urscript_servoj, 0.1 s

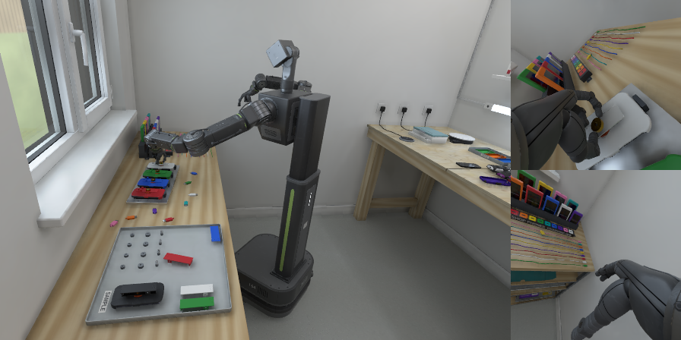R joints 102 72 -91 126 69 -75 56, 481 -266 1082, 0 -1 -100, 100 0 0, 81, tips 13 -11 103, 20 90 104, 5 89 105, -8 34 55, -18 33 50. L joints 44 56 -49 69 96 -57 -52, 562 373 844, -1 0 -100, -68 73 1, 7, tips 3 -25 91, 26 -51 92, 5 -38 60, -9 -34 54, -18 -34 48. Torso joints 736. Base. Camera -651 1342 1525, 48 -77 -42, -82 -56 8
servoj([1.7859, 1.2642, -1.5860, 2.1931, 1.2056, -1.3085, 0.9723]) # right
rq_move(0) # right
set_thumb([0.013, -0.011, 0.103]) # right
set_index([0.020, 0.090, 0.104]) # right
set_middle([0.005, 0.089, 0.105]) # right
set_ring([-0.008, 0.034, 0.055]) # right
set_little([-0.018, 0.033, 0.050]) # right
servoj([0.7722, 0.9785, -0.8571, 1.2012, 1.6785, -0.9879, -0.9093]) # left
rq_move(234) # left
set_thumb([0.003, -0.025, 0.091]) # left
set_index([0.026, -0.051, 0.092]) # left
set_middle([0.005, -0.038, 0.060]) # left
set_ring([-0.009, -0.034, 0.054]) # left
set_little([-0.018, -0.034, 0.048]) # left
set_torso([0.736])
set_base([0.000, 0.000, 0.0000])

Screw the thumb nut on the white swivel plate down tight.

servoj([1.7864, 1.2652, -1.5857, 2.1943, 1.2059, -1.3088, 0.9724]) # right
rq_move(2) # right
servoj([0.7715, 0.9794, -0.8566, 1.2028, 1.6791, -0.9876, -0.9089]) # left
rq_move(216) # left
set_thumb([0.011, -0.021, 0.091]) # left
set_index([0.019, -0.056, 0.092]) # left
set_ring([-0.009, -0.034, 0.053]) # left
set_little([-0.018, -0.034, 0.049]) # left
set_base([0.000, 0.000, -0.0001])
